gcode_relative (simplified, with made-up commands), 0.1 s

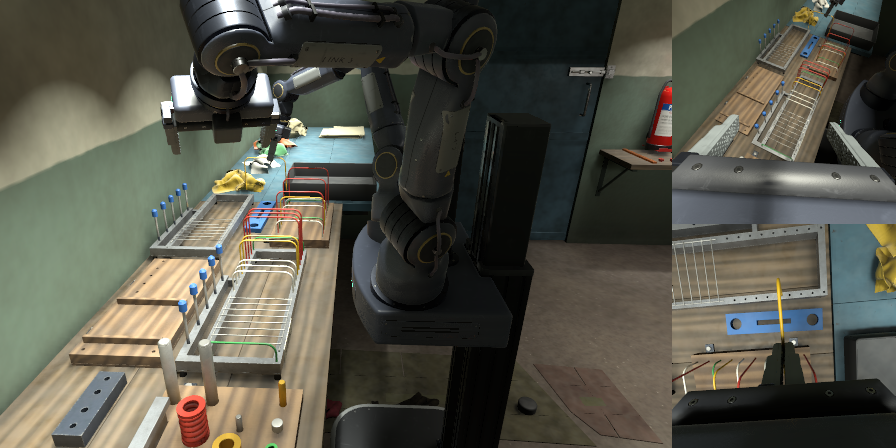R 463 -510 1061, 27 2 -96, 0 -100 -2, 3. L 364 348 1308, 28 -71 -64, -93 -37 0, 110. Base. Camera 179 951 1445, 4 -92 -39, -100 -4 0

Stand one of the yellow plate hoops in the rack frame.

T1 G91 G1 X23.7 Y2.6 Z-0.2 A-0.3 B0.2 C0.0 S0.0
